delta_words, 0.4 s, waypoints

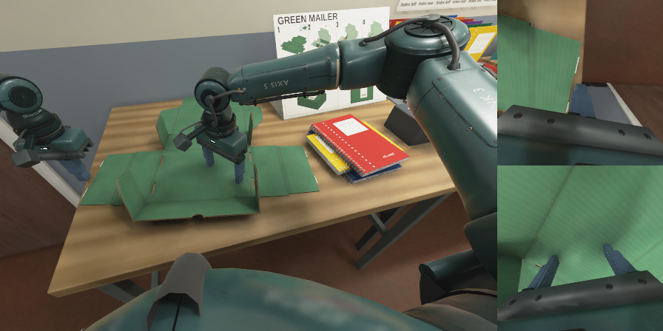R -61 382 353, -1 100 -1, -81 0 59, 84. L -399 377 331, 1 100 0, -100 1 -8, 0. Base. Head -14 46. Camera 396, 0 72 69, 100 0 0

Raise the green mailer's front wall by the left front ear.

R right 3 down 11 away 1 open 1 L right 10 down 9 away 9 cw 1 B500500500 E501499
